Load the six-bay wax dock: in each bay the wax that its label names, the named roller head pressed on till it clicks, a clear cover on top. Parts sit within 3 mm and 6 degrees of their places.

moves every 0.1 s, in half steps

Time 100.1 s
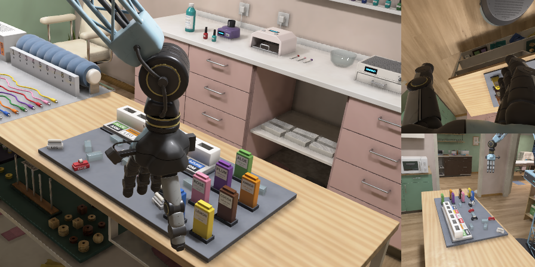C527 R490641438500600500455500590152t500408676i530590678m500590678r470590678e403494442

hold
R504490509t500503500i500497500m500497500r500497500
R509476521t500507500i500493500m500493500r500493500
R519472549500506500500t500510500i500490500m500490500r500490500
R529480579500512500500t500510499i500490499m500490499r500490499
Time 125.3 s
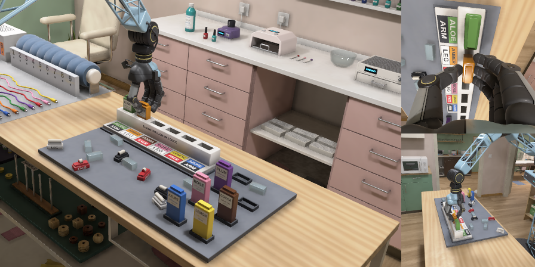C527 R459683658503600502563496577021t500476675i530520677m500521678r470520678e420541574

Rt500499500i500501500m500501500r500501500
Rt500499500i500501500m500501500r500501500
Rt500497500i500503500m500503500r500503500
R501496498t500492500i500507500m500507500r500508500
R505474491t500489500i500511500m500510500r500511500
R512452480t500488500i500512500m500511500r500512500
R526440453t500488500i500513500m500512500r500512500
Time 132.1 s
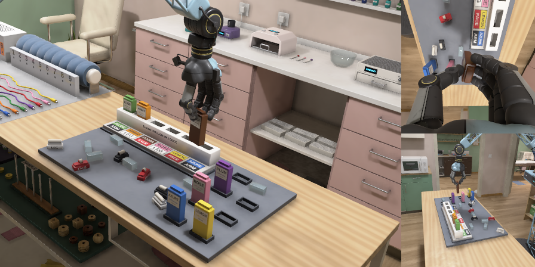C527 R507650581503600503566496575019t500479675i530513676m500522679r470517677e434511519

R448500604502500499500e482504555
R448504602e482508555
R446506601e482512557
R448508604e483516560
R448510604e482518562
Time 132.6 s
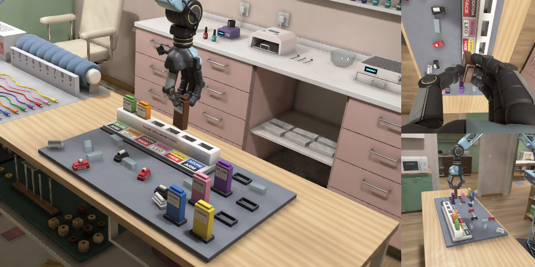C527 R493652608503600504566495575019t500479675i530513676m500522679r470517677e430514534

R448514602501500498500e484522562
R449518600
R449520600
R449524598
R453530593502500499500
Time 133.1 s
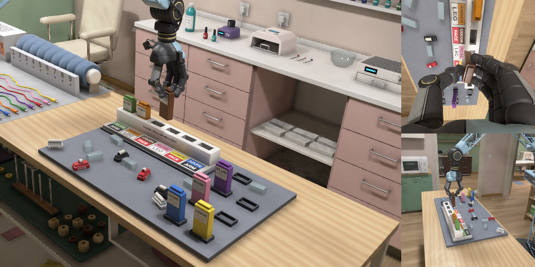C527 R480657634504600504566495575019t500479675i530513676m500522679r470517677e425521551

R463534573
R476534549t500511497m500486496
R489526524
R496518507
R500510500
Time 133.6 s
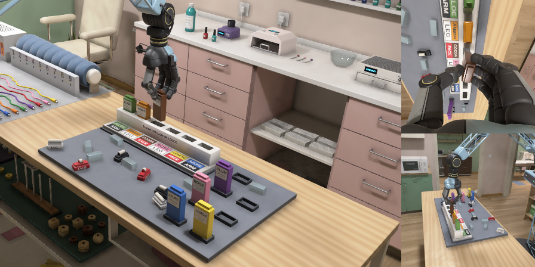C527 R474664645504600504566494575019t500479675i530513676m500522679r470517677e424528560

R501504498
hold
hold
hold
Rt500511496m500485495
R500502500500496500500
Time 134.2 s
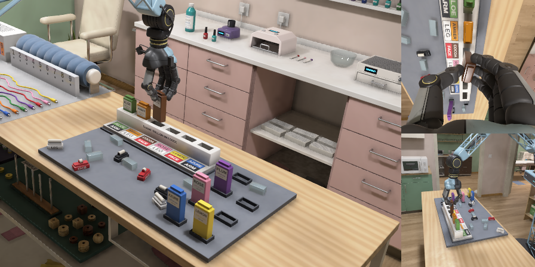C527 R474665645504600505565494575019t500479675i530513676m500522679r470517677e424528560

R498504499501490502500
R498508499501486502500
R498508499502484501500
R498510499504482501500
R498514499503482503500
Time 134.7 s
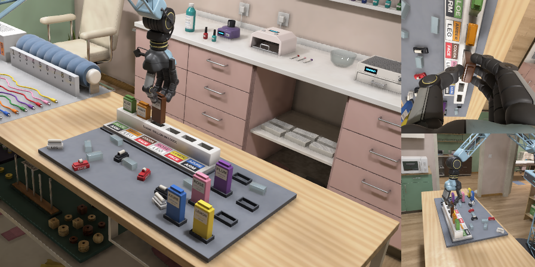C527 R473667645502600507555493583019t500479675i530513676m500522679r470517677e427529558

R501520498501486502500
R500528500
R500536500
R501542498
R501544498
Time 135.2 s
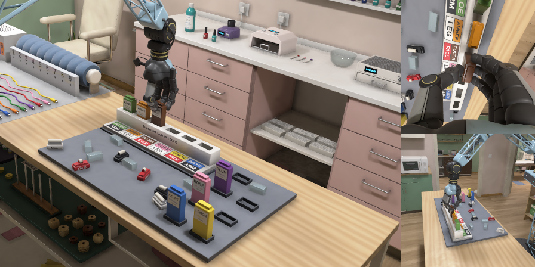C527 R473676645501600507551493586019t500479675i530513676m500522679r470517677e430535559

R498538499
R499528502
R500522500
R500514500m500485494r500496499
hold
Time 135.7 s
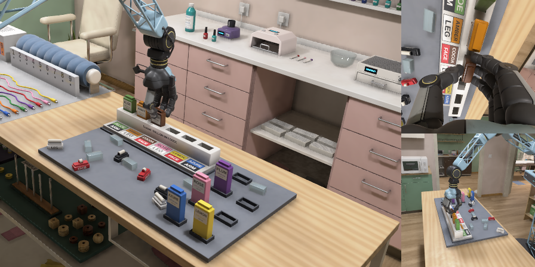C527 R473682645501600508551493586019t500479675i530513676m500522679r470517677e431539561

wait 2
R501502498t500505499m500492498r500498500
R501500498t500499500m500499500r500499500
Ri500501500m500501500r500501500
hold
Rt500500499i500502500m500501500r500501500
Rt500499500i500502500m500501500r500502500
Rt500495500i500506501m500505500r500505500
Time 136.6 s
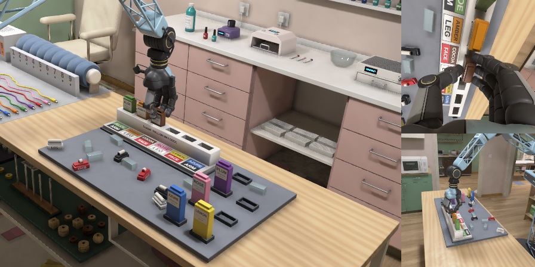C527 R473682645501600507551493586024t500477675i530515676m500524679r470519678e431539561

R501494498t500490500i500512501m500508499r500509500
R502474494t500488500i500515501m500509499r500512500
R507452483t500488500i500516501m500509499r500513500
R516440457500502500500t500488500i500514501m500510500r500513500
R529440429500504500500i500511501r500510500
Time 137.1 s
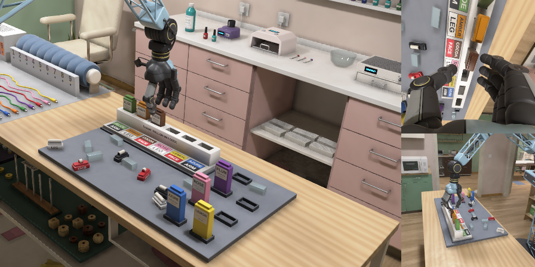C527 R475673640501600508552493585053t500461676i530536678m500538678r470537678e430532557

R538450411498506499500
R541462401498506501500i500503500
R539476399498506501500
R542482397498506501500e517470434
R542486396498506501500e516474436
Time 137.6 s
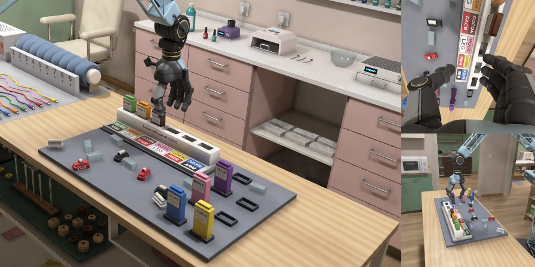C527 R486665614502600507556494583059t500458675i530540678m500540678r470541678e433521541

R542490396498506501500e515478440
R542496396498506499500e512480443
R542498396498506499500e514484444
R542500396498506501500e513488446
R542502396498506501500e515490446
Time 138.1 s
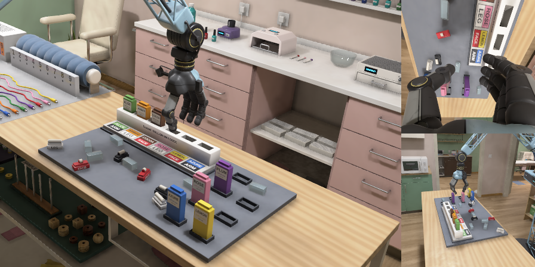C527 R497664587502600505560495580059t500458675i530540678m500540678r470541678e436515525

R542506396496506499500e515494448
R542508398496506499500e517496449
R542512398498506501500e517502449
R542516398498506501500e519504449
R541522399498506499500e520510452
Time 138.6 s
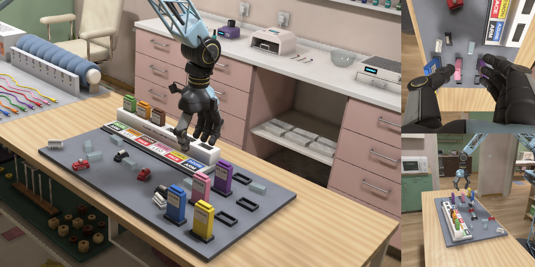C527 R508667561502600503565496576059t500458675i530540678m500540678r470541678e441515511

R537526407e521512456
R529532427
R521534450
R509528476
R502518492
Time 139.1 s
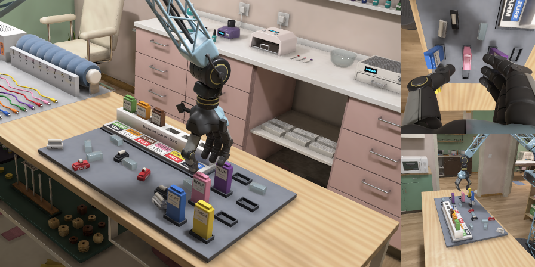C527 R514674547502600503565496576059t500458675i530540678m500540678r470541678e446519503

R500510500
hold
hold
R499500502
hold
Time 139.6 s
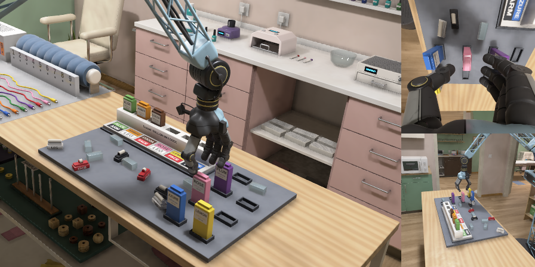C527 R514676547502600503565496576059t500458675i530540678m500540678r470541678e446520504

hold
R500514500t500501500i500498500m500498500r500499500
R499530498t500505500i500495500m500494500r500495500
R498542499t500508500i500492500m500491500r500492500
R500542500t500511500i500489500m500489500r500489500
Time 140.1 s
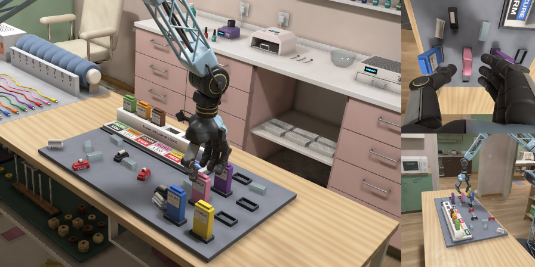C527 R514682547502600503565497576047t500463676i530535678m500534678r470535678e449523505

R500536500t500511500i500489500m500489500r500489500
R501532498t500511500i500488500m500489500r500489500
R501522498t500511500i500488500m500489500r500489500
R498514499t500510500i500495500m500494500r500490500
R498506499t500504500i500495500m500495500r500495500
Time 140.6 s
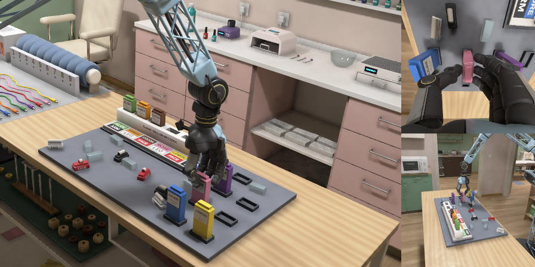C527 R514688547502600503565496576021t500477676i530520678m500521679r470520678e451528506

Ri500499500m500497499r500500499
Rt500506498i500496499m500494498r500498499
Rt500512495i500494497m500492497r500495498
R499498502t500514495i500493497m500491497r500494498
R498478508t500514495i500493498m500490497r500493498
R495456517
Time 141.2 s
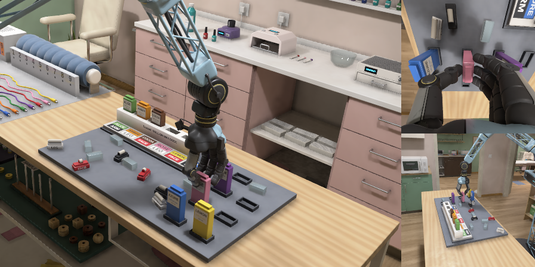C527 R514687547502600503565496576019t500478675i530518678m500520678r470519677e451527507

R487438540
R479432565r500494498
R476438585
R474448592500500500500
R473458594
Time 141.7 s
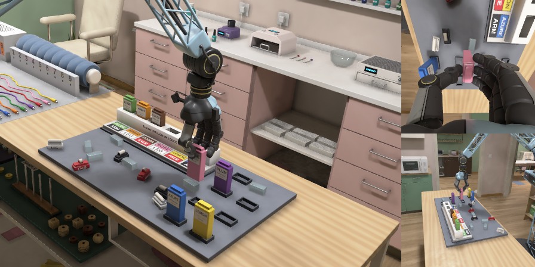C527 R509672564503600503565496576019t500478675i530518678m500520678r470519677e443518514

R472462598
R471468600
R471470602502500499500
R471474602
R471476602
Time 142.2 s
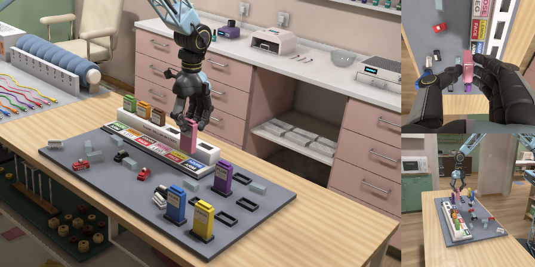C527 R501663589503600504565495576019t500478675i530518678m500520678r470519677e436517527

R469480601e486510548
R469482601
R471486602502500499500
R470490604
R471496602
